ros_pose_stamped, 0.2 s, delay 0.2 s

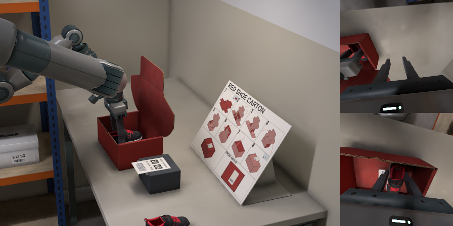R 646 47 35, 9 -2 -100, 16 99 0, 55. L 675 244 171, 42 -7 -91, 16 99 0, 44. Base. Camera -131 -1405 898, 52 75 -42, 83 -56 3
right_pose: {position: {x: 0.6460, y: 0.0467, z: 0.0349}, orientation: {x: 0.080, y: 0.996, z: -0.005, w: 0.046}}
right_gripper: {position: 0.0549}
left_pose: {position: {x: 0.6750, y: 0.2437, z: 0.1713}, orientation: {x: 0.078, y: 0.973, z: -0.018, w: 0.216}}
left_gripper: {position: 0.0443}
base: {forward: 0.0000, left: 0.0000, turn_left: 0.000}

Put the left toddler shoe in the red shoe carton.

right_pose: {position: {x: 0.6462, y: 0.0464, z: 0.0275}, orientation: {x: 0.080, y: 0.996, z: -0.004, w: 0.037}}
right_gripper: {position: 0.0444}
left_pose: {position: {x: 0.6752, y: 0.2437, z: 0.1713}, orientation: {x: 0.078, y: 0.973, z: -0.018, w: 0.216}}
base: {forward: -0.0002, left: 0.0000, turn_left: 0.000}
